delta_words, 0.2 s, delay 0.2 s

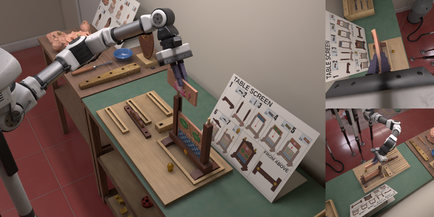R 69 680 975, 31 81 -50, -85 0 -53, 8. Base. Camera 1043, 0 63 77, 100 0 0

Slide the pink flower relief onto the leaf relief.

R right 40 up 6 near 28 tipaway 0 close 8
